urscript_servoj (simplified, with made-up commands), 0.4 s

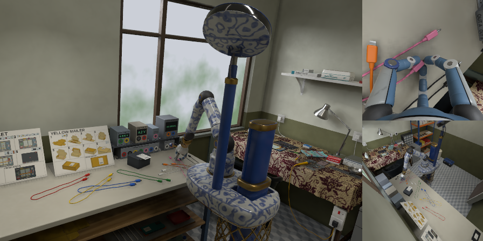R joints 18 48 6 113 2 -8 51, 580 -106 16, 46 -5 -89, 33 -92 23, 11, tips 0 -14 144, 11 7 145, -11 8 144. Torso joints 530. Base. Camera -873 1087 818, 75 -61 -26, -61 -79 9
servoj([0.3059, 0.8297, 0.0962, 1.9727, 0.0325, -0.1348, 0.8815])
rq_move(235)
set_thumb([0.000, -0.014, 0.144])
set_index([0.011, 0.007, 0.145])
set_middle([-0.011, 0.008, 0.144])
set_torso([0.530])
set_base([0.000, 0.000, 0.0000])

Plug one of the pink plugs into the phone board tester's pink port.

servoj([0.3861, 0.9057, 0.1571, 2.1518, -0.0421, -0.6788, 0.8754])
rq_move(242)
set_index([0.010, 0.006, 0.145])
set_middle([-0.009, 0.004, 0.143])
set_base([0.000, 0.000, -0.0003])
